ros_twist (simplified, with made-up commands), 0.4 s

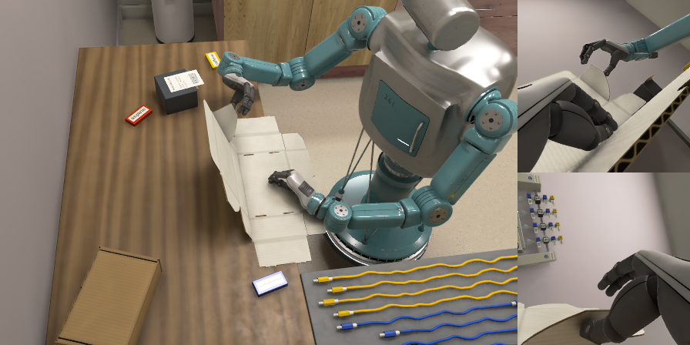R 585 -245 954, 71 63 -31, -22 62 76, 52, tips 15 14 125, 21 80 126, 4 80 125. L 552 -83 790, 26 -78 -56, -18 53 -83, 0, tips 14 -50 121, 23 -53 126, 4 -51 126. Base. Camera 1162 553 1940, -40 -47 -79, -81 59 6

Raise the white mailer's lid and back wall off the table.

right_twist: {linear: {x: 0.096, y: -0.054, z: -0.023}, angular: {x: 0.28, y: 0.36, z: -0.15}}
right_gripper: {position: 0.051}
right_thumb: {thumb_x: 0.002, thumb_y: -0.003, thumb_z: -0.001}
right_index: {index_x: 0.000, index_y: 0.000, index_z: 0.000}
right_middle: {middle_x: 0.000, middle_y: 0.000, middle_z: 0.000}
left_twist: {linear: {x: 0.000, y: 0.000, z: 0.000}, angular: {x: 0.00, y: 0.00, z: 0.00}}
left_gripper: {position: 0.000}
left_thumb: {thumb_x: 0.000, thumb_y: 0.000, thumb_z: 0.000}
left_index: {index_x: 0.000, index_y: 0.000, index_z: 0.000}
left_middle: {middle_x: 0.000, middle_y: 0.000, middle_z: 0.000}
cmd_vel: {linear: {x: 0.000, y: 0.000}, angular: {z: 0.000}}
